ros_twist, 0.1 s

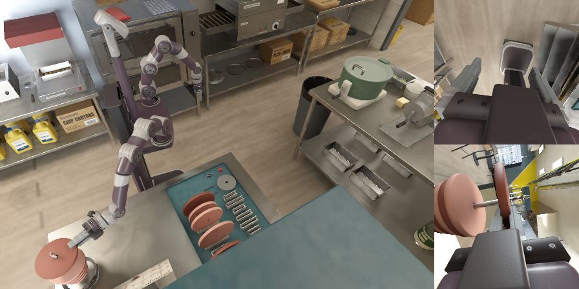R -429 -699 280, -88 -48 0, 0 0 100, 16. L 396 186 230, 0 0 -100, 0 -100 0, 94. Base. Camera 18 -1301 1398, 22 63 -75, 94 -33 0

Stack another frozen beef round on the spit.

right_twist: {linear: {x: -0.001, y: -0.002, z: -0.146}, angular: {x: 0.07, y: -0.17, z: -0.01}}
right_gripper: {position: 0.000}
left_twist: {linear: {x: 0.000, y: 0.000, z: 0.000}, angular: {x: 0.00, y: 0.00, z: 0.00}}
left_gripper: {position: 0.094}
cmd_vel: {linear: {x: 0.000, y: 0.000}, angular: {z: 0.00}}
